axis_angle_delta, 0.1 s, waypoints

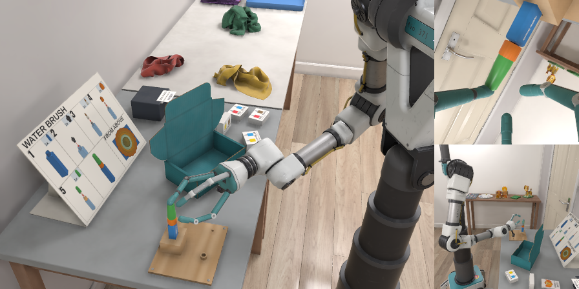R 510 -103 159, 89 45 -1, -45 89 4, 39, tips 0 -26 200, 23 14 199, -23 13 200. Base. Camera 602 629 893, -20 -78 -60, -97 25 0

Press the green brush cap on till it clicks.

position: 0.0 0.2 0.9; rotation: 0.42 0.88 -0.24 0.8; gripper: 4.1; thumb: 0.0 -0.2 0.0; index: 0.0 0.0 0.0; middle: 0.0 0.0 -0.1
base: 0.0 0.0 0.0
